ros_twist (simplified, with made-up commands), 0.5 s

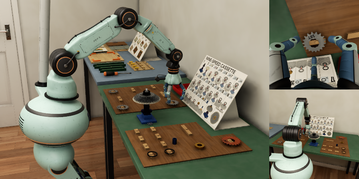R 575 -35 39, -1 0 -100, 78 62 0, 87, tips 0 -51 147, 45 26 147, -44 26 147. Base. Camera -362 -1550 718, 40 86 -33, 91 -42 -1

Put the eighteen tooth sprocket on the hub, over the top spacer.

twist: {linear: {x: 0.000, y: -0.001, z: -0.039}, angular: {x: 0.00, y: 0.00, z: 0.00}}
gripper: {position: 0.087}
thumb: {thumb_x: 0.000, thumb_y: 0.000, thumb_z: 0.000}
index: {index_x: 0.000, index_y: 0.000, index_z: 0.000}
middle: {middle_x: 0.000, middle_y: 0.000, middle_z: 0.000}
cmd_vel: {linear: {x: 0.000, y: 0.000}, angular: {z: 0.000}}
